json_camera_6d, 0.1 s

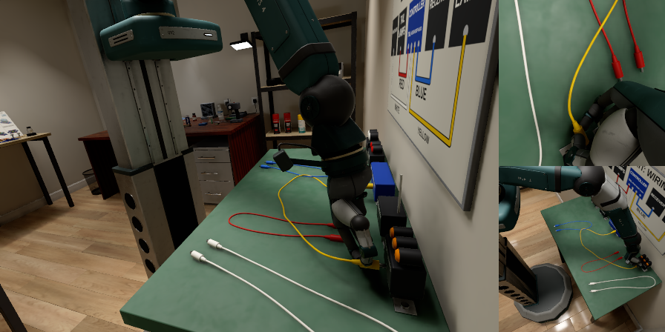R 166 140 346, 21 82 -54, 25 49 84, 1, tips 18 36 106, 19 58 108, 7 45 62. Base. Camera 298, -12 -94 -33
{"arm": {"position": [0.166, 0.140, 0.346], "rotation": [-0.945, 0.310, 0.104, 0.252, 0.487, 0.836], "gripper": 0.001, "thumb": [0.018, 0.036, 0.106], "index": [0.019, 0.058, 0.108], "middle": [0.007, 0.045, 0.062]}, "base": [0.000, 0.000, 0.000]}

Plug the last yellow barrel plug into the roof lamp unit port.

{"arm": {"position": [0.171, 0.139, 0.343], "rotation": [-0.945, 0.310, 0.103, 0.251, 0.488, 0.836], "gripper": 0.000, "thumb": [0.019, 0.046, 0.101], "index": [0.021, 0.049, 0.103], "middle": [0.007, 0.045, 0.062]}, "base": [0.000, 0.000, 0.000]}
